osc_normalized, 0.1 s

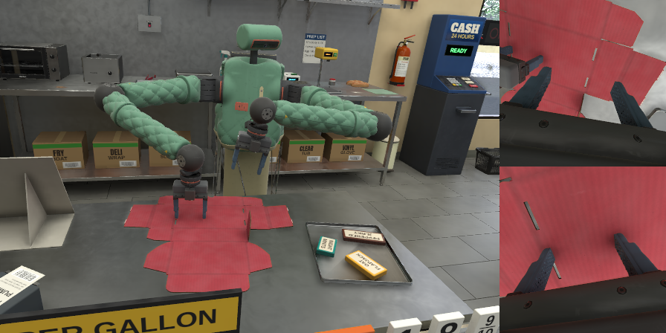R 842 -181 815, 0 0 -100, -10 100 0, 82. L 767 1 969, 3 -20 -98, -10 97 -20, 82. Base. Camera 1923 2 1445, -93 1 -38, -2 100 6

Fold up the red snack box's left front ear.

[0.000, 0.000, 0.000, 0.000, 0.000, 0.000, -0.49, -0.133, 0.025, -0.070, 0.023, 0.000, 0.002, -0.49, 0.000, 0.000, 0.000]
